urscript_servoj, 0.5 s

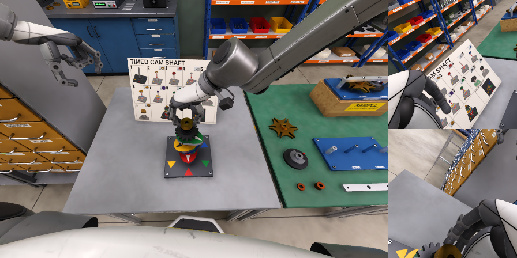R joints 124 41 -130 125 7 2 98, 434 62 236, -1 0 -100, 6 100 0, 34, tips 14 24 134, 26 74 135, 8 75 135, -11 47 60. L joints 22 121 -9 133 127 -41 12, 459 334 368, -11 -20 -97, -89 46 0, 34, tips 14 -16 125, 16 -86 126, 7 -47 80, -11 -44 71. Torso joints 726. Base. Head 6 53. Camera 127 8 616, 60 6 -80, 10 -100 0
servoj([2.1579, 0.7156, -2.2602, 2.1901, 0.1303, 0.0265, 1.7071]) # right
rq_move(172) # right
set_thumb([0.014, 0.024, 0.134]) # right
set_index([0.026, 0.074, 0.135]) # right
set_middle([0.008, 0.075, 0.135]) # right
set_ring([-0.011, 0.047, 0.060]) # right
servoj([0.3759, 2.1065, -0.1569, 2.3199, 2.2164, -0.7226, 0.2177]) # left
rq_move(171) # left
set_thumb([0.014, -0.016, 0.125]) # left
set_index([0.016, -0.086, 0.126]) # left
set_middle([0.007, -0.047, 0.080]) # left
set_ring([-0.011, -0.044, 0.071]) # left
set_torso([0.726])
set_base([0.000, 0.000, 0.0000])
set_head([0.0970, 0.9264])

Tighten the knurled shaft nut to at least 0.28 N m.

servoj([2.3174, 0.5307, -2.1824, 2.4687, 0.6898, -0.8342, 2.4190]) # right
rq_move(208) # right
set_thumb([0.017, 0.053, 0.125]) # right
set_index([0.024, 0.060, 0.131]) # right
set_middle([0.006, 0.059, 0.129]) # right
set_ring([-0.011, 0.046, 0.060]) # right
servoj([0.3751, 2.1065, -0.1565, 2.3201, 2.2149, -0.7221, 0.2185]) # left
rq_move(172) # left
set_thumb([0.013, -0.017, 0.125]) # left
set_index([0.016, -0.086, 0.127]) # left
set_base([0.000, 0.000, -0.0004])
